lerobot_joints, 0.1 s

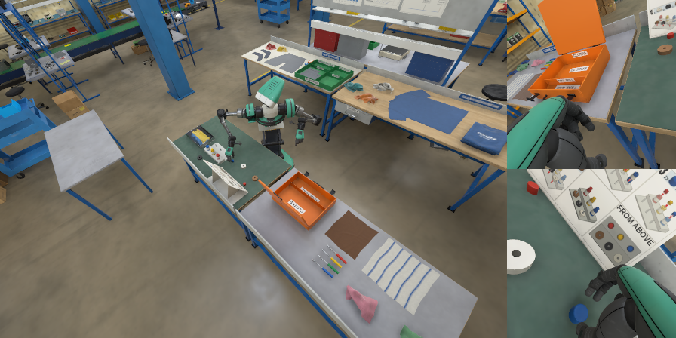R joints 89 103 -93 126 49 -58 67, 428 -451 43, 0 0 -100, 87 -50 0, 39, tips 15 21 124, 24 75 125, 6 76 124, -10 40 65, -21 39 59. L joints 33 59 -4 137 64 -85 39, 450 203 183, 6 -19 -98, -98 19 -9, 23, tips 15 -21 124, 15 -73 125, 6 -43 74, -10 -40 66, -21 -39 60. Torso joints 195. Base. Camera 1903 -119 1656, -63 -6 -78, 5 99 -12
{"right_j1.pos": 89.4, "right_j2.pos": 103.2, "right_j3.pos": -93.1, "right_j4.pos": 126.0, "right_j5.pos": 49.3, "right_j6.pos": -58.0, "right_j7.pos": 67.0, "right_grip.pos": 41, "right_thumb_x.pos": 15.2, "right_thumb_y.pos": 21.1, "right_thumb_z.pos": 123.6, "right_index_x.pos": 23.7, "right_index_y.pos": 75.2, "right_index_z.pos": 124.9, "right_middle_x.pos": 6.2, "right_middle_y.pos": 75.6, "right_middle_z.pos": 124.3, "right_ring_x.pos": -9.9, "right_ring_y.pos": 40.1, "right_ring_z.pos": 65.2, "right_little_x.pos": -21.3, "right_little_y.pos": 39.0, "right_little_z.pos": 58.8, "left_j1.pos": 33.1, "left_j2.pos": 59.0, "left_j3.pos": -4.5, "left_j4.pos": 136.5, "left_j5.pos": 63.5, "left_j6.pos": -85.2, "left_j7.pos": 38.7, "left_grip.pos": 24, "left_thumb_x.pos": 14.8, "left_thumb_y.pos": -20.5, "left_thumb_z.pos": 124.3, "left_index_x.pos": 15.3, "left_index_y.pos": -72.9, "left_index_z.pos": 125.4, "left_middle_x.pos": 6.3, "left_middle_y.pos": -43.4, "left_middle_z.pos": 74.1, "left_ring_x.pos": -9.5, "left_ring_y.pos": -40.0, "left_ring_z.pos": 66.2, "left_little_x.pos": -21.3, "left_little_y.pos": -39.3, "left_little_z.pos": 59.9, "t1.pos": 195.1, "forward.pos": 0.0, "left.pos": 0.0, "turn_left.pos": 0.0}

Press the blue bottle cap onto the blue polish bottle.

{"right_j1.pos": 88.8, "right_j2.pos": 102.9, "right_j3.pos": -93.7, "right_j4.pos": 125.7, "right_j5.pos": 48.2, "right_j6.pos": -57.2, "right_j7.pos": 67.8, "right_grip.pos": 46, "right_thumb_x.pos": 14.9, "right_thumb_y.pos": 17.0, "right_thumb_z.pos": 124.9, "right_index_x.pos": 23.7, "right_index_y.pos": 76.1, "right_index_z.pos": 124.9, "right_middle_x.pos": 6.2, "right_middle_y.pos": 76.5, "right_middle_z.pos": 124.8, "right_ring_x.pos": -10.0, "right_ring_y.pos": 40.1, "right_ring_z.pos": 66.0, "right_little_x.pos": -20.9, "right_little_y.pos": 39.0, "right_little_z.pos": 59.5, "left_j1.pos": 33.1, "left_j2.pos": 59.0, "left_j3.pos": -4.5, "left_j4.pos": 136.5, "left_j5.pos": 63.5, "left_j6.pos": -85.2, "left_j7.pos": 38.7, "left_grip.pos": 23, "left_thumb_x.pos": 15.0, "left_thumb_y.pos": -20.4, "left_thumb_z.pos": 124.3, "left_index_x.pos": 15.2, "left_index_y.pos": -73.0, "left_index_z.pos": 125.4, "left_middle_x.pos": 6.3, "left_middle_y.pos": -43.4, "left_middle_z.pos": 74.2, "left_ring_x.pos": -9.6, "left_ring_y.pos": -40.2, "left_ring_z.pos": 65.5, "left_little_x.pos": -21.1, "left_little_y.pos": -39.2, "left_little_z.pos": 59.3, "t1.pos": 195.2, "forward.pos": 0.0, "left.pos": 0.1, "turn_left.pos": 0.0}
